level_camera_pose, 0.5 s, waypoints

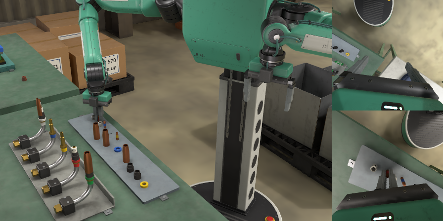R -289 862 1551, 0 100 0, 96 0 -29, 8. L 286 553 1086, 0 100 0, 85 0 -52, 110. Base. Camera 884, 0 47 88, 100 1 0
R428716638500600500596500471008 L571638521500600500585500448110 B500500500

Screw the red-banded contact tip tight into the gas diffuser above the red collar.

R428702631500600499596500471000 L572638521500600500585500448110
